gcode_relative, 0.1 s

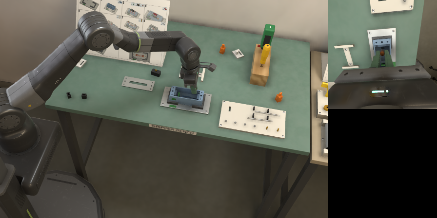R 422 -630 88, 0 -18 -98, -100 -1 0, 13. Base. Camera -688 -703 1432, 59 11 -80, 20 -98 2

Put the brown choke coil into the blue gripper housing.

G91 G1 X-0.2 Y-0.4 Z-6.0 A0.0 B0.0 C0.0 S0.0
